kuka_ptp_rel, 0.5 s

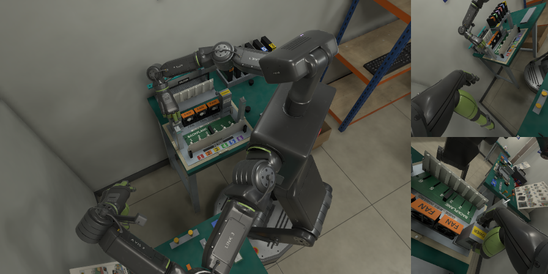R joints 85 1 -114 35 -40 89 61, 505 -22 72, 0 0 -100, -83 56 0, 33, tips 14 20 124, 23 68 125, 6 69 124, -10 43 56, -22 42 51. L joints 134 97 -115 98 -61 89 127, 343 447 271, -1 -1 -100, -49 87 -1, 96, tips 15 12 123, 21 -106 124, 4 -106 125, -13 -107 122, -28 -104 102. Torso joints 463. Base. Camera -20 566 1136, 28 -45 -85, -87 -49 -2

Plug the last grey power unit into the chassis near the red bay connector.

R: PTP_REL {A1 3.09, A2 2.31, A3 0.74, A4 5.25, A5 0.36, A6 -0.27, A7 2.70}
R: GRIP(18.7)
L: PTP_REL {A1 0.18, A2 0.47, A3 0.31, A4 0.54, A5 -0.18, A6 0.29, A7 0.28}
